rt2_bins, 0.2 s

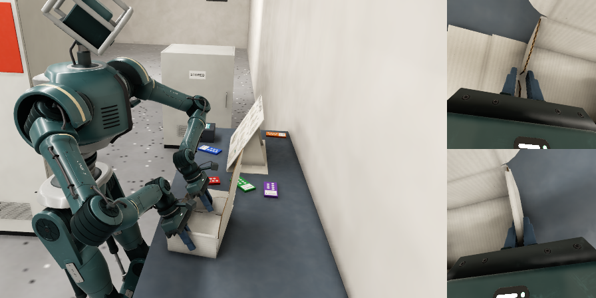R 395 -121 38, 51 -1 -86, -1 -100 1, 9. L 402 112 32, 49 -1 -87, -1 -100 1, 20. Base. Camera 627 -982 753, -15 90 -40, 98 18 4

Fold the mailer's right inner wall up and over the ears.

0 128 128 128 127 127 128 245 128 128 128 128 128 128 255 128 128 128
